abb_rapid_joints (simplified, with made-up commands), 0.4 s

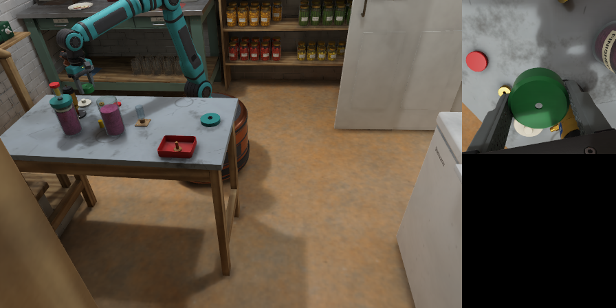R joints 35 9 91 0 81 78, 620 -394 951, 0 0 -100, 92 -39 0, 57. Base. Camera 2001 437 1674, -78 -10 -62, -9 99 -6
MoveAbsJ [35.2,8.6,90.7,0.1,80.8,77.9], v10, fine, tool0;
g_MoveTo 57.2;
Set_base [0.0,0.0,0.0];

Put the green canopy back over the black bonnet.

MoveAbsJ [41.2,13.7,79.5,0.0,87.0,48.5], v300, fine, tool0;
g_MoveTo 53.0;
Set_base [0.0,0.1,0.0];
